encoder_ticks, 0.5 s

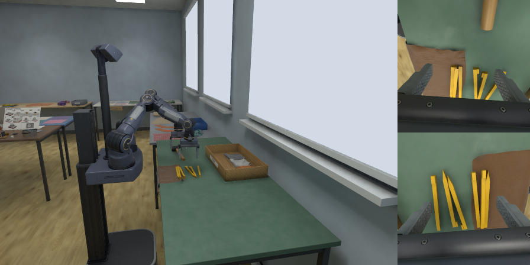R joints -58 73 -79 95 -125 -69 61, 479 -115 141, -4 0 -100, -100 -1 4, 105. L joints 31 42 45 106 -41 52 -54, 444 139 127, -3 -30 -95, 100 1 -4, 100. Torso joints 595. Base. Camera 260 -1587 688, 19 95 -25, 98 -19 0
1387,2874,1149,3133,620,1260,2745,105,2404,2531,2564,3255,1576,2638,1439,100,595,0,0,2048

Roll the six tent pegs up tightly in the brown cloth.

1403,2881,1149,3087,625,1258,2766,105,2421,2540,2572,3225,1580,2631,1404,100,595,0,0,2048
